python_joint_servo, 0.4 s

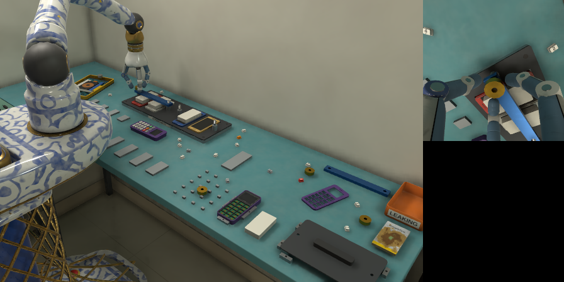R joints -52 62 -45 84 49 56 57, 547 227 863, -1 0 -100, 46 -89 0, 39, tips 0 -27 146, 24 14 147, -24 14 146. Torso joints 581. Base. Camera -449 -952 1516, 67 54 -51, 63 -77 2
arm.servo_j([-0.915, 1.076, -0.782, 1.463, 0.854, 0.973, 0.988])
arm.gripper.move(0.039)
arm.move_thumb(0.000, -0.027, 0.146)
arm.move_index(0.024, 0.014, 0.147)
arm.move_middle(-0.024, 0.014, 0.146)
torso.move(0.581)
base.move(0.000, 0.000, 0.000)

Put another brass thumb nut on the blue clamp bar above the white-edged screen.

arm.servo_j([-0.925, 0.980, -0.802, 1.566, 0.817, 0.967, 0.919])
arm.gripper.move(0.035)
arm.move_index(0.022, 0.013, 0.147)
arm.move_middle(-0.022, 0.013, 0.146)
